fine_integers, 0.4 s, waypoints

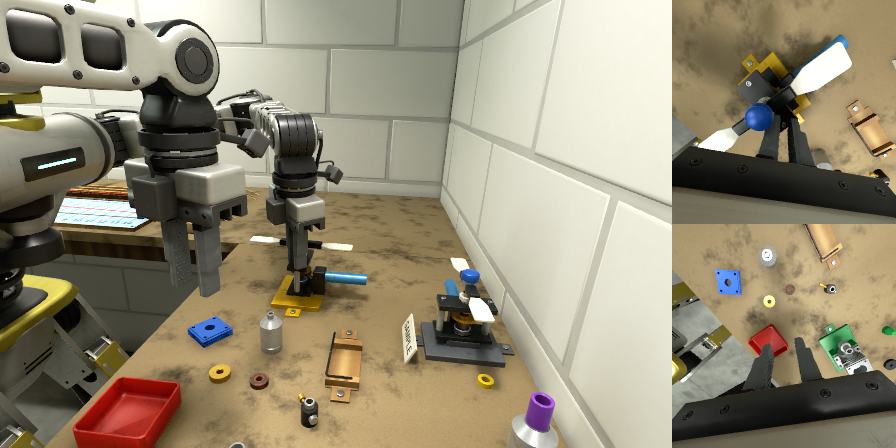R 391 -189 1022, 0 0 -100, 91 -41 0, 29. L 461 53 939, 1 9 -100, 57 -82 -7, 12. Base. Camera 553 -536 1210, -5 94 -33, 100 6 3
39132,-18887,102206,-26356,-17031,-34,2943,46056,5302,93875,-29147,-9114,-518,1219,0,0,0

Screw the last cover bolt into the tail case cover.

39132,-18784,102197,-26322,-17113,9,2943,45996,5330,93929,-21767,-21729,-1146,1227,-32,1,-2
